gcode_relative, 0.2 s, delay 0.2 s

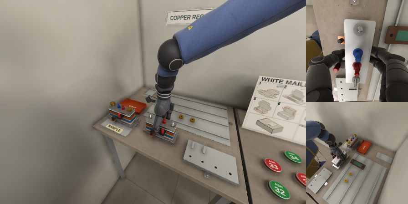R 536 12 57, 1 2 -100, 93 -36 0, 61, tips 0 -41 177, 15 42 178, -15 42 178. Base. Head 7 34. Camera 143 7 471, 82 10 -56, 12 -99 0

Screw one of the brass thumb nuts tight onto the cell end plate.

G91 G1 X0.4 Y0.0 Z2.9 A0.0 B0.0 C0.0 S69.4
